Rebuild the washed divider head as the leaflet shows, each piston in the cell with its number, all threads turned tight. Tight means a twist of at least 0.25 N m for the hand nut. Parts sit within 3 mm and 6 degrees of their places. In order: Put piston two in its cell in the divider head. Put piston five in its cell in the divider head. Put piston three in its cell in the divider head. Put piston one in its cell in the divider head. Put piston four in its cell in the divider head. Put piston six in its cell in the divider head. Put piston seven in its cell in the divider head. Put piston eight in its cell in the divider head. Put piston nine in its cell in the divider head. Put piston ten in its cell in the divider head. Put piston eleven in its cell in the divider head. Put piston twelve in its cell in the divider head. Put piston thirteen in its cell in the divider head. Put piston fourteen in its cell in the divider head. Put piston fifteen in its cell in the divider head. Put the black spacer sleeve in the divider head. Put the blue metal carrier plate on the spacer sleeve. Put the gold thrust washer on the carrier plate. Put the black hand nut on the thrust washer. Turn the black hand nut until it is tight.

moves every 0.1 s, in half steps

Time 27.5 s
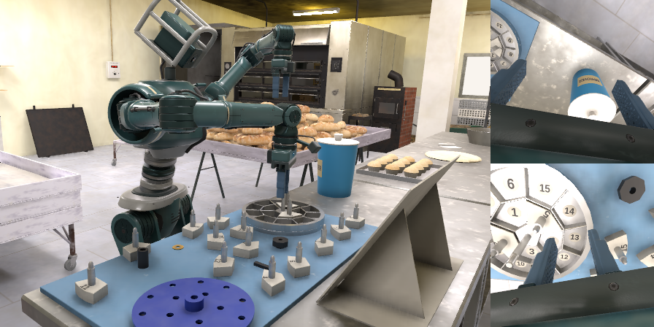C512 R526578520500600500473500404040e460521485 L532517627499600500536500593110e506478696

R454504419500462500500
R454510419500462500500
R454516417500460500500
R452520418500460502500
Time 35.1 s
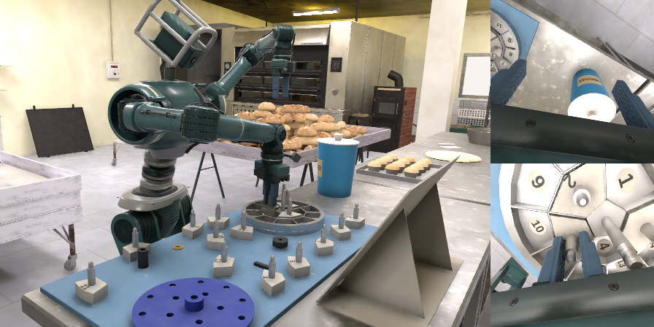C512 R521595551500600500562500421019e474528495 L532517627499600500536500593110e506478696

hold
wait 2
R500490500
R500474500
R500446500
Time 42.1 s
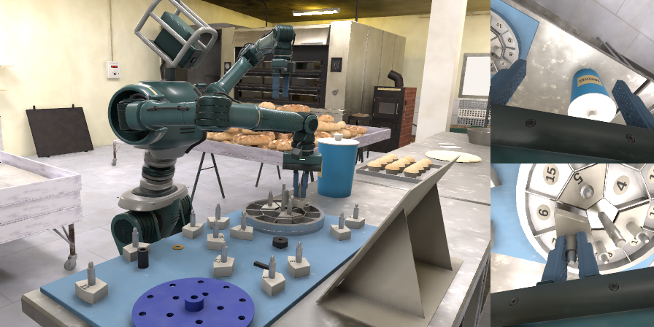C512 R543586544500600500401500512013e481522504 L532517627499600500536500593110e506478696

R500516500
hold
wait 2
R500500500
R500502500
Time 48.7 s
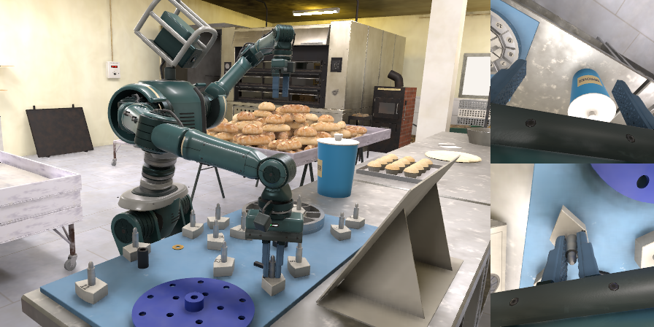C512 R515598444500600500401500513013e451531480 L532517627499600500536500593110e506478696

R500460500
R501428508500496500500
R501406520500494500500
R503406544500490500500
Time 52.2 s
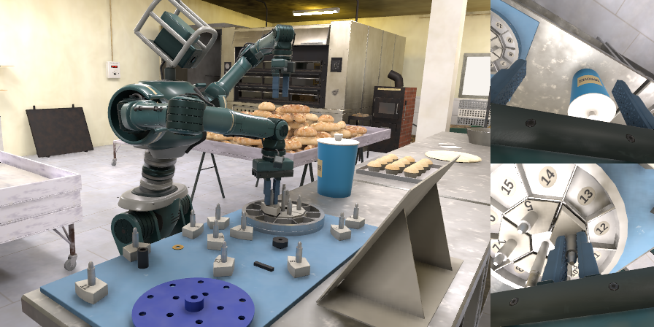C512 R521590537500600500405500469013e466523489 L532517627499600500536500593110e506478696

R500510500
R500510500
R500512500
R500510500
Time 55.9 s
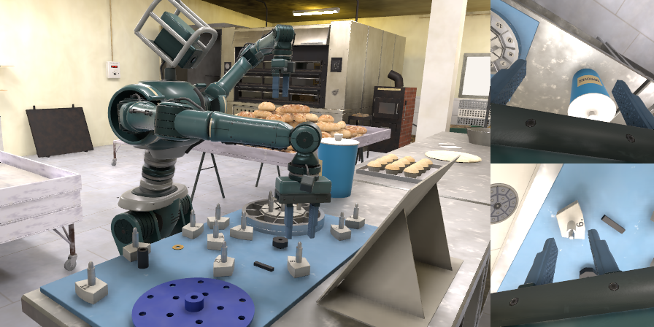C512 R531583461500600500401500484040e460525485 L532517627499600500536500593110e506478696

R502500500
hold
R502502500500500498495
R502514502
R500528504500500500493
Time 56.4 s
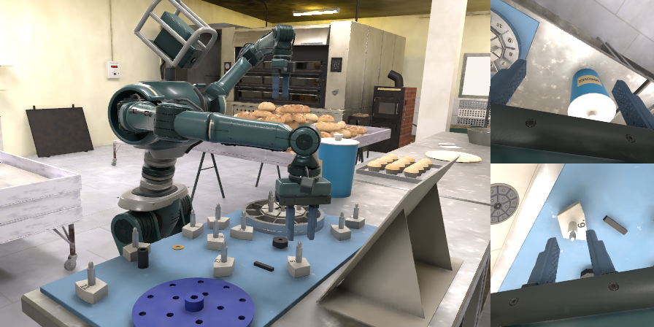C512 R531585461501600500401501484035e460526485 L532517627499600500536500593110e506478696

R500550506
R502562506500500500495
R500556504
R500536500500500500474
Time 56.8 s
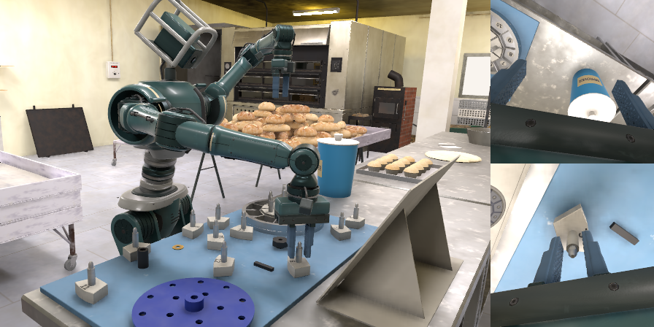C512 R531595462500600500401500484026e460531485 L532517627499600500536500593110e506478696

R500518500
hold
R500502500
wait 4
R500498500
R500484500
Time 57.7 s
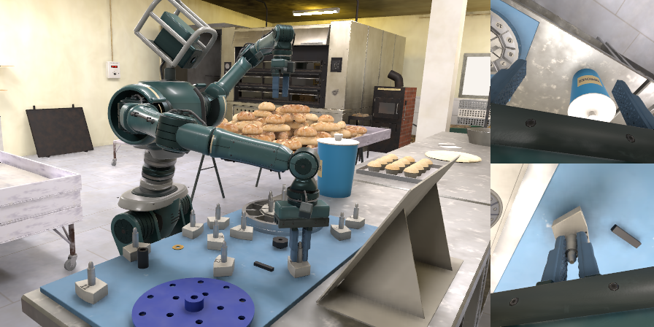C512 R531597462500600500401500484013e461532485 L532517627499600500536500593110e506478696

R500460500500498500500
R502430506500482500500
R503412514500464500500e494454500
R508416529500444500500
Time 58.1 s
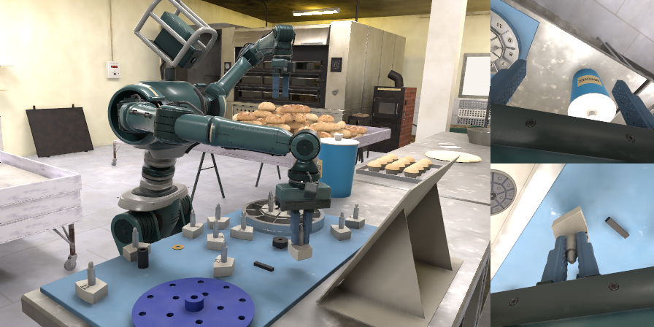C512 R531585463500600500404500472013e460526484 L532517627499600500536500593110e506478696

R513430543500432500500
R518450561500424500500
R519464569500424500500
R519480575500424500500
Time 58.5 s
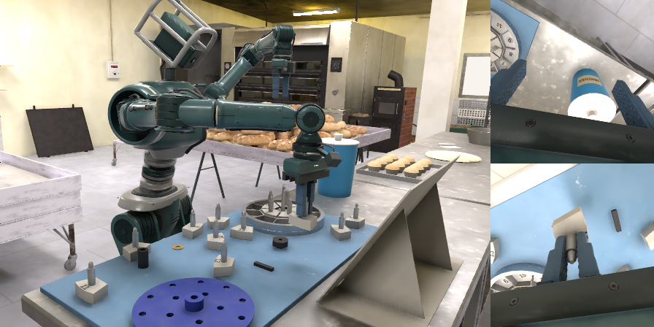C512 R535574475501600500431500428013e461520486 L532517627499600500536500593110e506478696

R521490580500426500500
R523496580500426500500
R523500580502424500500
R521500580502424500500
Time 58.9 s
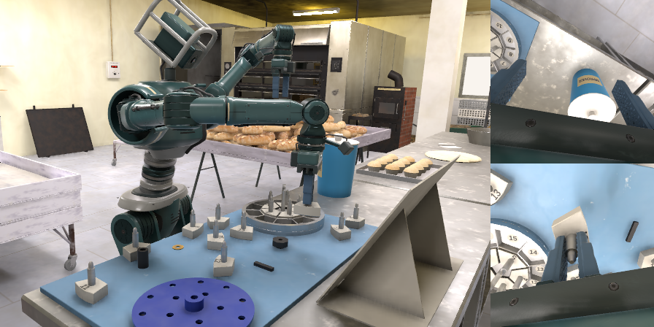C512 R540573491500600500479500402013e465520489 L532517627499600500536500593110e506478696

R521500580500424500500
R520500582500426500500
R520500582500426500500
R521498580500426498500
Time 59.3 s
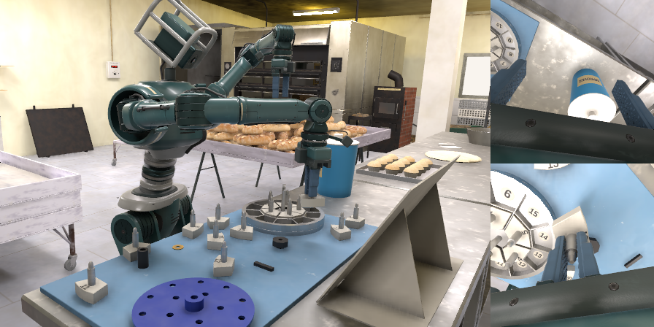C512 R544573508500600500532500405013e471520493 L532517627499600500536500593110e506478696

R523498580500424498500
R523500580500424500500e534496536
R522504582500424500500e537496541
R521514580500426500500
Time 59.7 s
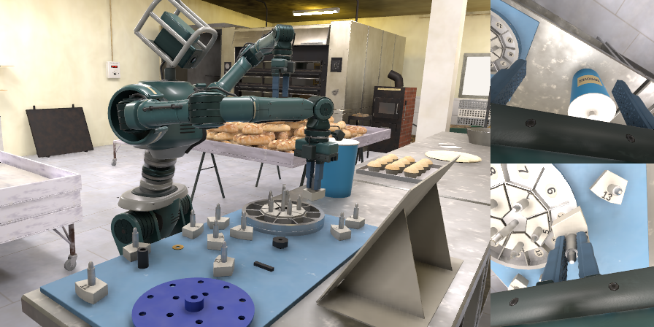C512 R549573525500600500577500436013e478520501 L532517627499600500536500593110e506478696

R519528571502430500500
R513548551502450500500
R508562529500476498500
R503556512500492498500
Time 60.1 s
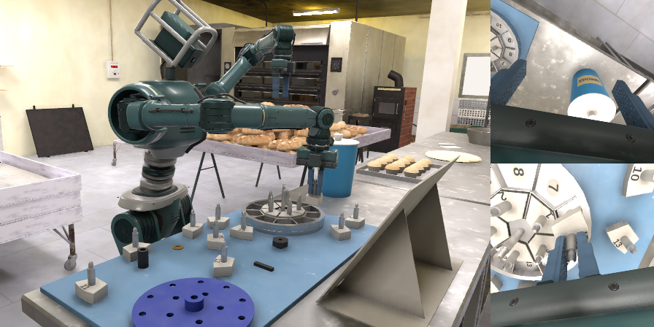C512 R552582536500600500595500468013e483524507 L532517627499600500536500593110e506478696

R500536502
hold
R500504500
hold
R500500500
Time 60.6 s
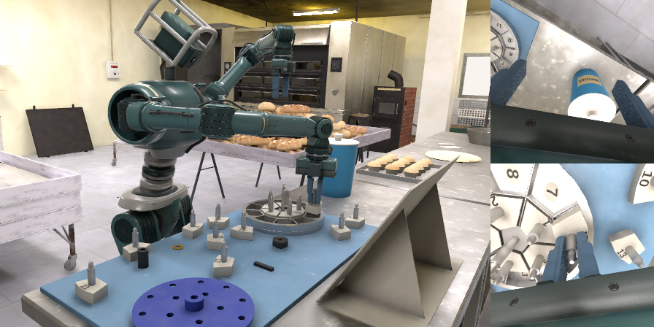C512 R552587536501600500595499469013e484527507 L532517627499600500536500593110e506478696

hold
R498500498500500502500
R498504498
R498508500
R498510500500498500500
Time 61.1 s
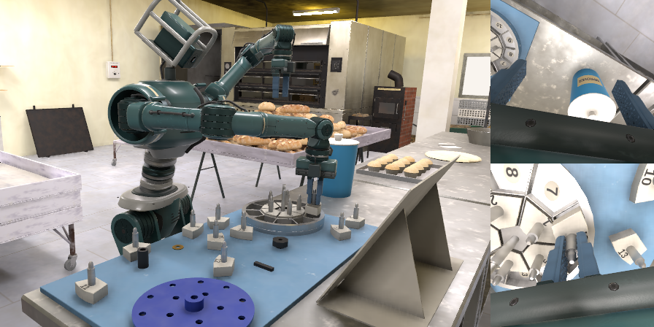C512 R552588536500600500595500469013e484527507 L532517627499600500536500593110e506478696

R498510500
R498510498
R500510500
R500512500
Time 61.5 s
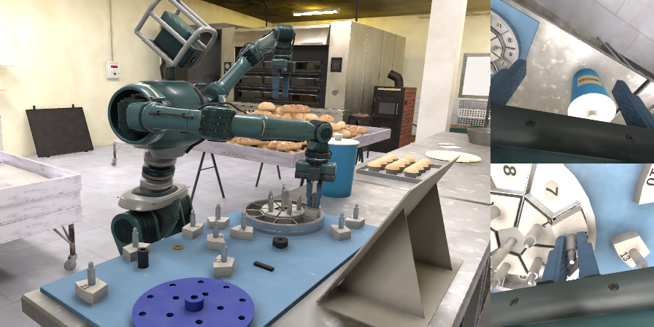C512 R552590536500600500595500469013e484529507 L532517627499600500536500593110e506478696

R500512500
R500510500
R500510500
R500512500
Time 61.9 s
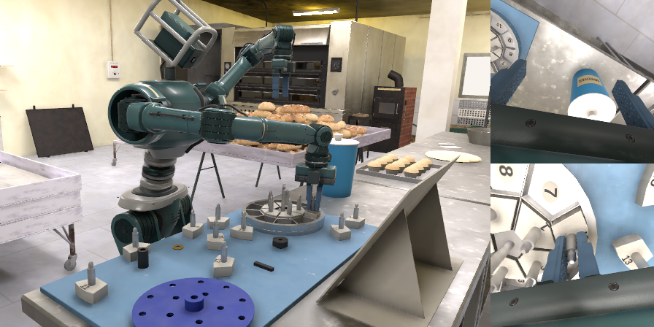C512 R552593536500600500595500469013e484530507 L532517627499600500536500593110e506478696

R500510500
R500506500
hold
hold
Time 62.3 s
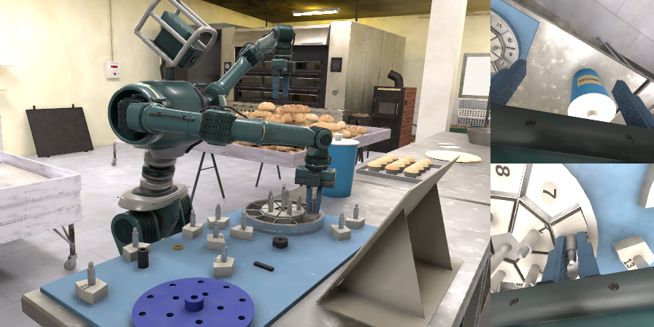C512 R552594536500600500595500469013e484531507 L532517627499600500536500593110e506478696

hold
R500500500500500500512
hold
hold
R500498500
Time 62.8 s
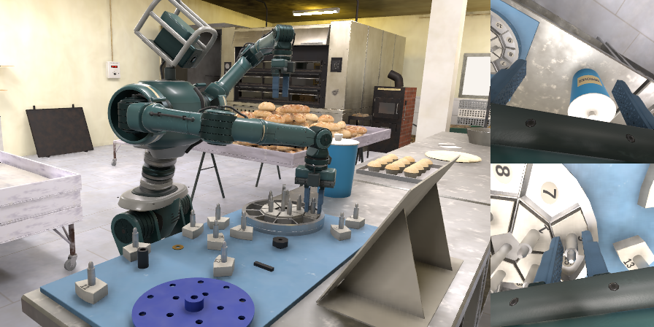C512 R552594536500600500595500469025e484531507 L532517627499600500536500593110e506478696

R500484500
R500466500
R500438500
R496420500498500500515
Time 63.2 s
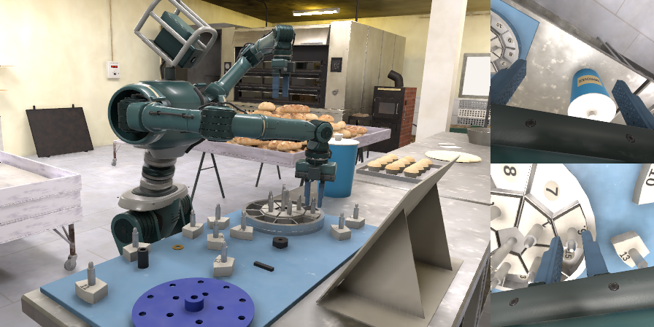C512 R552588536500600500595500469025e484527507 L532517627499600500536500593110e506478696

R484428497
R464452496500500500500
R437474490
R413486484
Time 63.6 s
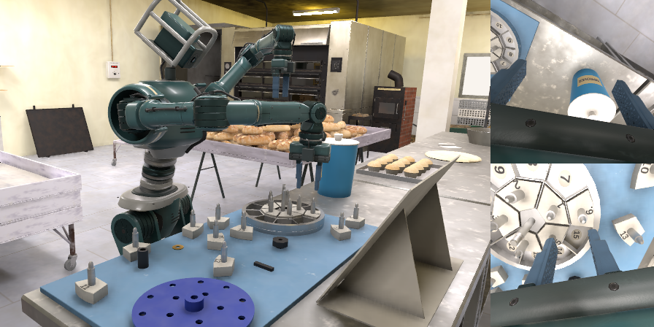C512 R545576535500600500595500469040e478521501 L532517627499600500536500593110e506478696

R397494483
R393498483e426490437
R395502483
R395506483
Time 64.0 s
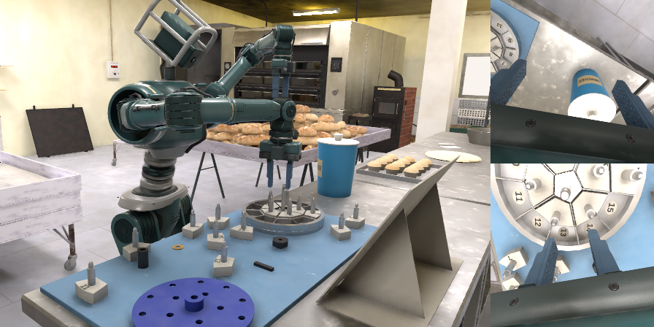C512 R523576532501600500595499469040e463520487 L532517627499600500536500593110e506478696

R395514483500498502500
R395522483
R397528485
R399530485
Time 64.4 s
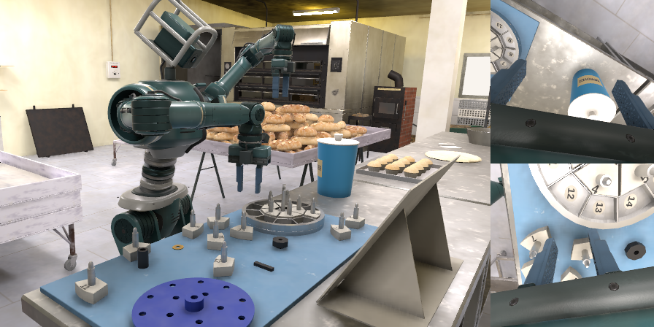C512 R504579529501600500595499470040e446522478 L532517627499600500536500593110e506478696

R407526486
R419518486
R443510490
R466504496
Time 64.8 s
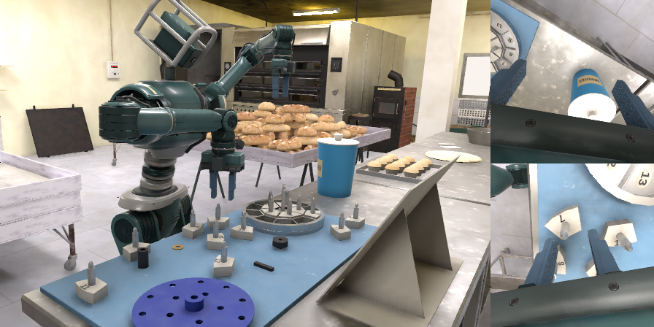C512 R485583526501600500595499470040e431525474 L532517627499600500536500593110e506478696

R484500499
hold
R500500500
hold
R500502500500500500495
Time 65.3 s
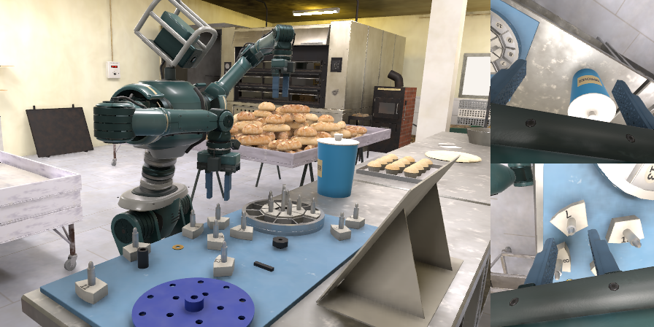C512 R483583526500600500595500470040e430525474 L532517627499600500536500593110e506478696

R500514500e500496500
R500530502500500500495
R502550502
R502562502500500500495
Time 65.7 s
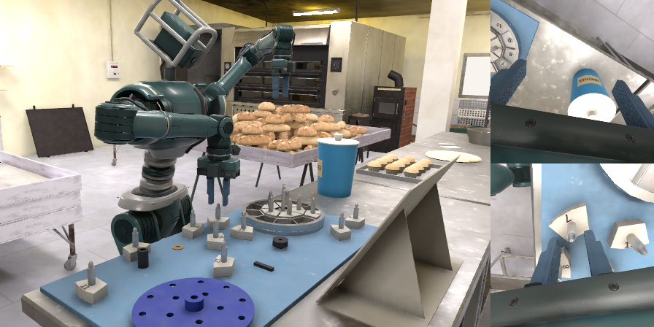C512 R483589526500600500595500470031e430526474 L532517627499600500536500593110e506478696

R500556500
R500536500
R500518500
hold
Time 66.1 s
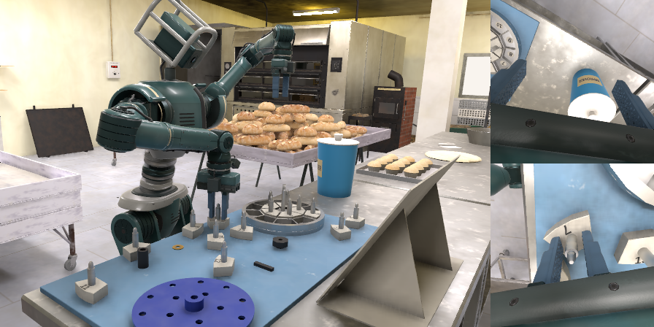C512 R483598526500600500595500470026e432530474 L532517627499600500536500593110e506478696

hold
R500498500500500500474
hold
hold
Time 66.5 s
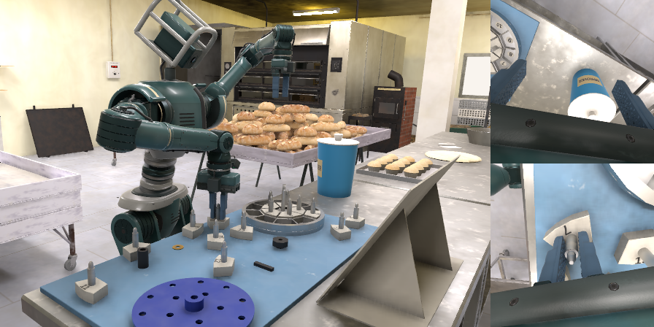C512 R483598526500600500595500470014e432530474 L532517627499600500536500593110e506478696

hold
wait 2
R500498500
R500484500
R500464500
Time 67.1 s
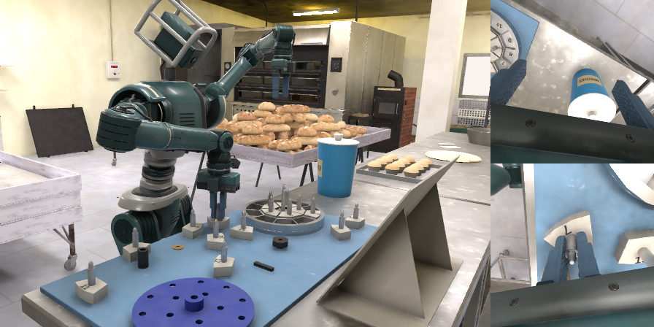C512 R483598526500600500595500470013e431530474 L532517627499600500536500593110e506478696

R502434500500508500500
R506412502500516500500
R516406505500526500500
R527414510500532500500e528460508
